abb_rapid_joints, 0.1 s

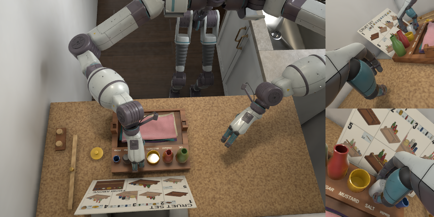R joints 83 60 -49 105 55 -73 37, 784 -357 85, 1 1 -100, 100 1 1, 34, tips 21 30 153, 30 85 154, 6 85 154. L joints 133 50 -113 121 48 -33 57, 710 41 132, 23 -19 -95, -72 62 -30, 40, tips 21 -28 153, 30 -88 155, 6 -88 154. Torso joints 437. Base. Camera 1051 -296 1214, -41 4 -91, 2 100 3
T_ROB_R: MoveAbsJ [82.9,60.3,-49.1,104.8,54.8,-72.5,37.1], vmax, fine, tool0;
T_ROB_R: g_MoveTo 34.1;
T_ROB_R: Set_thumb [21.3,30.2,153.2];
T_ROB_R: Set_index [30.0,84.6,154.4];
T_ROB_R: Set_middle [5.5,84.9,154.2];
T_ROB_L: MoveAbsJ [133.2,49.8,-113.0,120.7,48.4,-32.9,56.7], vmax, fine, tool0;
T_ROB_L: g_MoveTo 39.6;
T_ROB_L: Set_thumb [21.0,-28.2,153.0];
T_ROB_L: Set_index [29.8,-88.2,154.7];
T_ROB_L: Set_middle [6.0,-88.1,154.1];
Set_torso [436.9];
Set_base [0.0,0.0,0.0];

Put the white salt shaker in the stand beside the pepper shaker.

T_ROB_R: MoveAbsJ [82.8,60.3,-49.1,104.8,54.7,-72.4,37.1], vmax, fine, tool0;
T_ROB_R: g_MoveTo 37.1;
T_ROB_R: Set_thumb [21.6,28.0,153.3];
T_ROB_R: Set_index [29.9,85.5,154.3];
T_ROB_R: Set_middle [5.3,85.7,154.2];
T_ROB_L: g_MoveTo 39.8;
T_ROB_L: Set_thumb [21.2,-28.5,153.0];
T_ROB_L: Set_index [29.7,-87.4,154.7];
T_ROB_L: Set_middle [6.0,-87.8,154.1];
Set_base [-0.2,0.0,0.0];
